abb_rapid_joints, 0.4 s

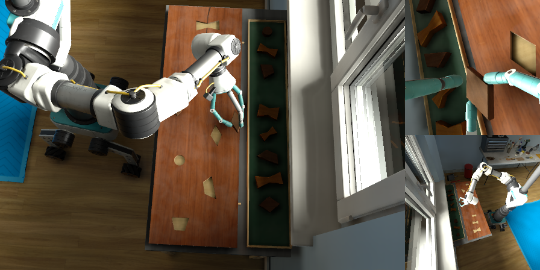R joints 119 14 -119 89 -105 84 119, 677 -92 75, 46 -43 -78, -56 54 -63, 34, tips 0 -22 199, 22 11 199, -22 11 199. Torso joints 225. Base. Camera 660 -573 1377, -6 30 -95, 98 22 0
MoveAbsJ [119.2,13.6,-119.3,88.9,-105.4,83.8,119.1], vmax, fine, tool0;
g_MoveTo 34.2;
Set_thumb [0.0,-21.7,198.6];
Set_index [22.2,11.1,199.0];
Set_middle [-21.5,10.7,199.0];
Set_torso [225.1];
Set_base [0.0,0.0,0.0];

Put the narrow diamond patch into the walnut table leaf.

MoveAbsJ [118.3,12.8,-119.4,87.1,-104.4,85.6,121.4], vmax, fine, tool0;
g_MoveTo 19.4;
Set_thumb [0.0,-21.6,198.5];
Set_index [17.6,10.3,197.9];
Set_middle [-17.2,9.9,198.0];
Set_base [0.1,0.1,0.0];
